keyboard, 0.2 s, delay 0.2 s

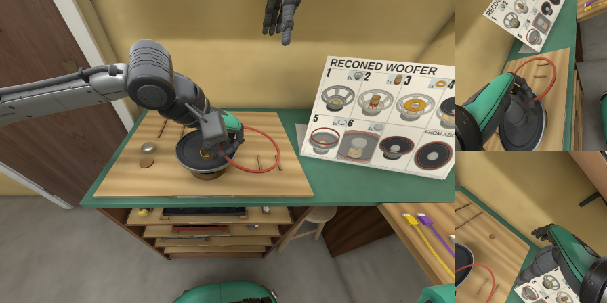R 105 52 410, 0 100 0, -11 0 99, 96, tips 15 -12 123, 21 106 124, 4 106 125, -13 107 122, -28 104 102. L -1 265 247, -1 100 0, -78 -1 -63, 0, tips 18 -37 106, 20 -52 108, 7 -44 64, -10 -42 57, -22 -42 51. Camera 379, 2 72 70, 100 -2 0

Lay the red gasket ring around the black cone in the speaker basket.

L> a36 r1 w2 i1
